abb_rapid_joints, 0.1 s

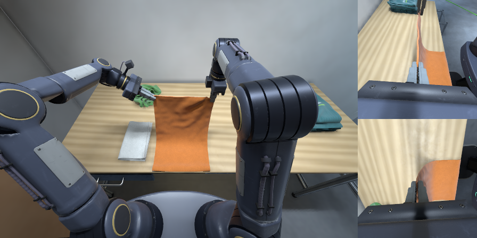R joints -51 39 -59 75 13 78 -93, 518 -152 1087, 6 0 -100, -100 0 -6, 4. L joints 11 29 10 79 29 75 80, 519 120 1094, -1 -80 -59, -100 1 0, 3. Torso joints 499. Base. Head 0 50. Camera 50 1 1508, 64 0 -77, 0 -100 0
T_ROB_R: MoveAbsJ [-51.1,38.8,-59.2,75.1,12.7,78.5,-93.1], vmax, fine, tool0;
T_ROB_R: g_MoveTo 4.3;
T_ROB_L: MoveAbsJ [10.5,28.8,10.2,79.4,29.5,75.5,79.8], vmax, fine, tool0;
T_ROB_L: g_MoveTo 2.7;
Set_torso [498.7];
Set_base [0.0,0.0,0.0];
Set_head [0.1,50.4];

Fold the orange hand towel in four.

T_ROB_R: MoveAbsJ [-47.5,41.7,-57.1,73.2,14.3,76.4,-93.9], vmax, fine, tool0;
T_ROB_R: g_MoveTo 0.0;
T_ROB_L: MoveAbsJ [10.3,32.8,9.6,76.3,28.9,74.5,79.4], vmax, fine, tool0;
T_ROB_L: g_MoveTo 0.3;
Set_head [0.1,50.5];
